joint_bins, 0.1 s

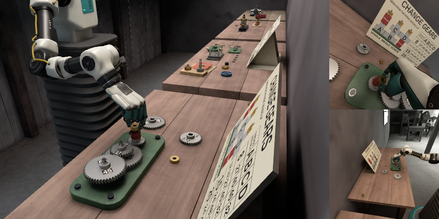R joints 21 36 85 33 -70 3, 530 -470 958, 0 1 -100, 99 -11 0, 12, tips 15 29 124, 15 67 125, 7 45 63, -10 43 56, -22 42 51. Torso joints 438. Base. Camera 890 -1098 1354, -34 83 -44, 93 37 -3

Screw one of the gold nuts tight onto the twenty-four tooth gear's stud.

128 123 129 113 127 145 0 128 128 128 128 128 128 128 128 128 128 128 128 128 128 128 128 128 128 128
